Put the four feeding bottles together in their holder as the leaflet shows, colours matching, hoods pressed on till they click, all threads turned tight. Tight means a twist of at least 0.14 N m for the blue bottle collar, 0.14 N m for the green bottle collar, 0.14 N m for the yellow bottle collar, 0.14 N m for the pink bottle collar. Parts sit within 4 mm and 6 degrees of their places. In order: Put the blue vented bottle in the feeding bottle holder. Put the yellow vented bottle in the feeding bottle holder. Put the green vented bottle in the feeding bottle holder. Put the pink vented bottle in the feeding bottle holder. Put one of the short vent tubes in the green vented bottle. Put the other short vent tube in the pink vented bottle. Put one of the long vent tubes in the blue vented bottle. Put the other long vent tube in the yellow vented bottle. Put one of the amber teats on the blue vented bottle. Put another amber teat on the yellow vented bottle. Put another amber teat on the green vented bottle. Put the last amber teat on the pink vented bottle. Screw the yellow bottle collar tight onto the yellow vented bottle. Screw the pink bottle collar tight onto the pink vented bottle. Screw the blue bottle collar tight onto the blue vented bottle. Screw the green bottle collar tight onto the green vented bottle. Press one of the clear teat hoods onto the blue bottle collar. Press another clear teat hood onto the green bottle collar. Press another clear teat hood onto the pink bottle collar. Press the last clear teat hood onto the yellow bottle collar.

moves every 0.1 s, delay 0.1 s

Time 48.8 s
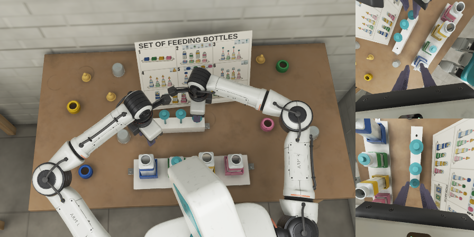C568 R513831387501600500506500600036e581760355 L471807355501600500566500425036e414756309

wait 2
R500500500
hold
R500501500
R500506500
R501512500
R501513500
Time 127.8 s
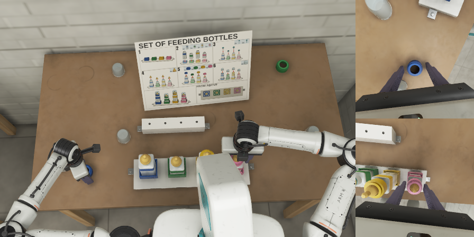C568 R547835346500600500600500499060e620763328 L410860340500600500546499411076e385776271

R500500500500447500500
R500499500500447501500
R500500500500447501500
R500500500500447500500e501502500
R500500500500447500500
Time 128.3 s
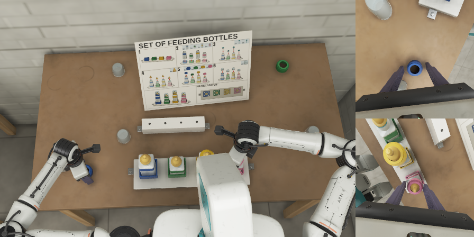C568 R547835346500600500552500585060e621766329 L410860340500600500546499411076e385776271

R500500500500447500500
R500500500500447500500
R500500500500447500500
R500499500500448500500e500500500
R500500500500448500500
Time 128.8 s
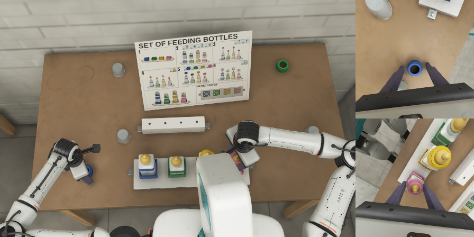C568 R547835346500600500446500584060e621768329 L410860340500600500546499411076e385776271

R500500501500447500500
R500500501500453500500
R500500500500474500500
hold
hold
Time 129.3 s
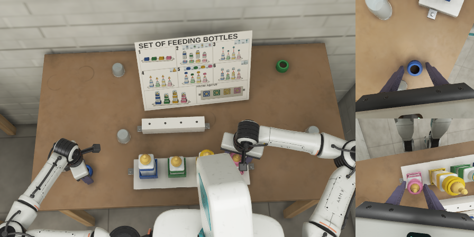C568 R547835346500600500403500526060e621769329 L410860340500600500546499411076e385776271

R500500500500500500484
hold
hold
hold
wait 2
R500500500500507500500
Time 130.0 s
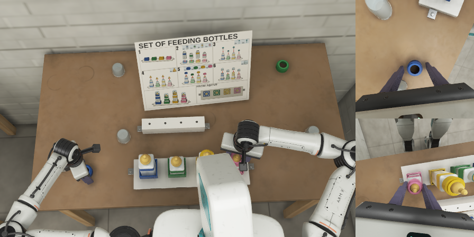C568 R547835346500600500403500525050e621769329 L410860340500600500546499411076e385776271

R500500500500527500490
R500500499500545500500e501494499
R500500500500552500500
R500500500500553500500
R500500500500553500500
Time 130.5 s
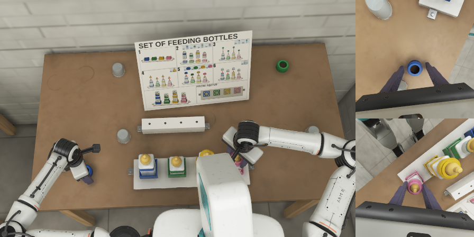C568 R547835346500600500426500567050e621767329 L410860340500600500546499411076e385776271

R500500500500553500500
R500500500500553500500
R500500500500553500500e501494499
R500500500500553500500
R500500499500553500500
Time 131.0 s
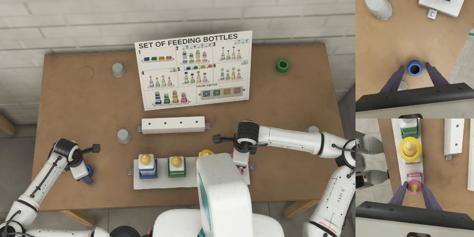C568 R547835346500600500519500598050e621766329 L410860340500600500546499411076e385776271

R500500499500553500500
R500500500500553500500
R500500500499553500500e500493499
R500500500499553500500
R500500499500553500500
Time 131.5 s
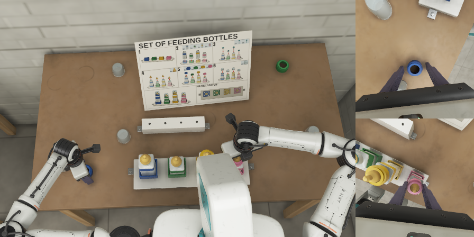C568 R547835346500600500597500525050e620763328 L410860340500600500546499411076e385776271

R500500499500553500500
R500500500500553500500
R500500500499553500500
R500500500499553500500e499492499
R500500500500547500500
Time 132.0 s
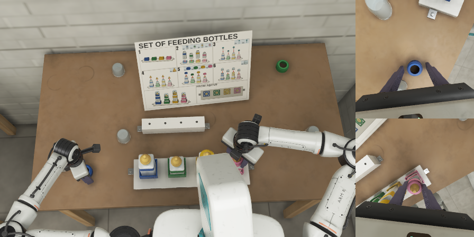C568 R547835346500600500571500430050e620761328 L410860340500600500546499411076e385776271

R500500499500526500500
hold
R500500500
hold
R500500500500500500510
